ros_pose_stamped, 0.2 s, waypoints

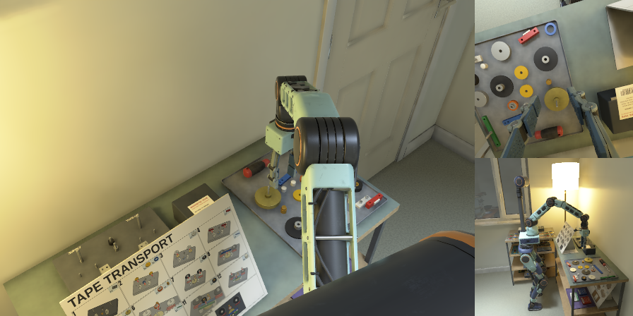R 501 -379 174, 0 0 -100, 2 100 0, 54. Base. Camera -63 259 1056, 55 -46 -70, -65 -76 0
pose: {position: {x: 0.5013, y: -0.3787, z: 0.1739}, orientation: {x: -0.008, y: -1.000, z: 0.001, w: 0.002}}
gripper: {position: 0.0538}
base: {forward: 0.0000, left: 0.0000, turn_left: 0.000}

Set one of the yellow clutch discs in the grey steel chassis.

pose: {position: {x: 0.5051, y: -0.4144, z: 0.1366}, orientation: {x: -0.008, y: -1.000, z: 0.004, w: -0.001}}
